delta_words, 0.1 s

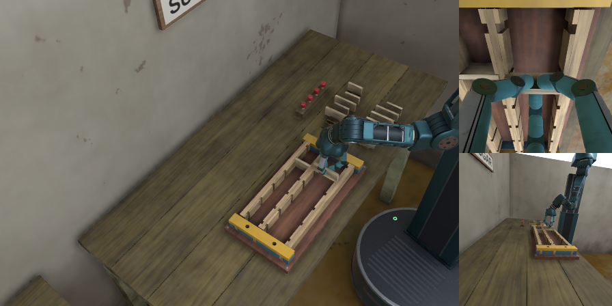R 235 1171 898, -6 100 -6, 36 -3 -93, 10, tips 0 -12 150, 10 6 150, -14 8 152. Base. Camera 1260, -6 77 64, 100 7 0

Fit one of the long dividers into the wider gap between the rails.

R down 10 tipaway 0 close 10t500504498i494496496m510494495 B500500500
